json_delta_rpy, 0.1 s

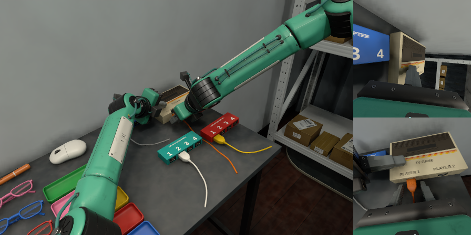R 718 -252 19, 65 0 -76, 0 -100 0, 46. L 783 -233 52, 30 -83 -48, -11 -53 84, 0. Camera 174 181 539, 63 -49 -60, -65 -76 -7

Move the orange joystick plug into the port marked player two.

{"right": {"position": {"x": 0.0, "y": -0.1, "z": 0.0}}, "left": {"position": {"x": 0.0, "y": -0.1, "z": 0.0}}}
